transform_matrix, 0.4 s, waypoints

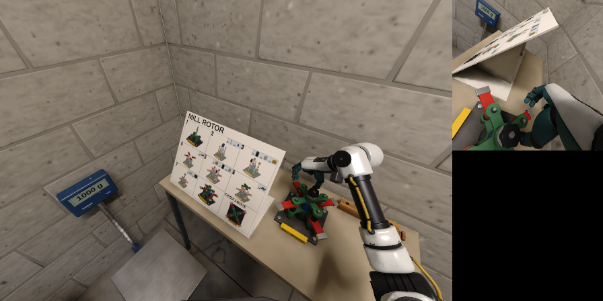R 494 -318 168, 0 0 -100, 76 65 0, 56, tips 7 11 123, 23 82 126, 7 81 125, -10 40 66, -21 39 59. Base. Camera 79 -8 696, 76 -3 -65, -4 -100 0
matrix: -0.649 0.761 -0.002 0.494 0.761 0.649 0.001 -0.318 0.002 -0.001 -1.000 0.168; gripper: 0.056; thumb: 0.007 0.011 0.123; index: 0.023 0.082 0.126; middle: 0.007 0.081 0.125; ring: -0.010 0.040 0.066; little: -0.021 0.039 0.059
base: 0.000 0.000 0.000

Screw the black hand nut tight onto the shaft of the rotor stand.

matrix: -0.663 0.749 -0.003 0.491 0.749 0.663 0.002 -0.320 0.004 -0.001 -1.000 0.167; gripper: 0.065; thumb: 0.018 0.003 0.124; ring: -0.010 0.040 0.065; little: -0.022 0.039 0.059
